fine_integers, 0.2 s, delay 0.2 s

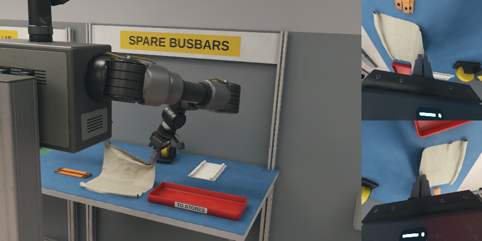R 519 -109 982, -1 42 -91, -100 1 1, 2. L 536 111 1014, -1 -42 -91, 100 -1 -1, 2. Base. Camera -820 -798 1514, 89 38 -23, 40 -92 4
51940,-10872,98226,-19756,19911,4471,202,53591,11132,101354,19930,19861,-4453,168,0,0,0

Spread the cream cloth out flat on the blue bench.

56824,-10939,93701,-19747,19851,4363,121,59506,11143,95996,19839,19830,-4317,25,1,1,0
